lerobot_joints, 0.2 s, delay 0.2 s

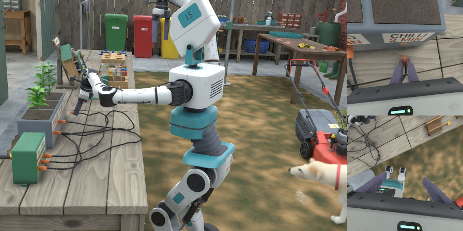R joints 169 12 -136 64 -18 115 -145, 342 -148 469, 0 0 -100, 0 -100 0, 128. L joints 82 26 -75 70 64 -77 78, 680 164 55, 43 -5 -90, 51 -81 29, 14. Torso joints 301. Base. Camera -698 1882 775, 39 -86 -31, -90 -43 6
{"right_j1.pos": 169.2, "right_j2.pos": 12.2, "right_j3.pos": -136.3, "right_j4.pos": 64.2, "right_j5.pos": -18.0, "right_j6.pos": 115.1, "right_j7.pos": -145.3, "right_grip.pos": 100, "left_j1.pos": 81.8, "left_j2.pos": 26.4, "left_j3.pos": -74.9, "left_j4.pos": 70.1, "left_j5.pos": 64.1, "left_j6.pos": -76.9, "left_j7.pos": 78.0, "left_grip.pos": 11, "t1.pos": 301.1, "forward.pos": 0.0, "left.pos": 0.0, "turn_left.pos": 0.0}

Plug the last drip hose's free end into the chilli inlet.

{"right_j1.pos": 169.3, "right_j2.pos": 12.3, "right_j3.pos": -136.3, "right_j4.pos": 64.3, "right_j5.pos": -18.0, "right_j6.pos": 115.1, "right_j7.pos": -145.3, "right_grip.pos": 100, "left_j1.pos": 82.4, "left_j2.pos": 23.8, "left_j3.pos": -74.4, "left_j4.pos": 62.8, "left_j5.pos": 64.1, "left_j6.pos": -75.5, "left_j7.pos": 73.9, "left_grip.pos": 0, "t1.pos": 301.1, "forward.pos": 0.0, "left.pos": 0.0, "turn_left.pos": 0.0}
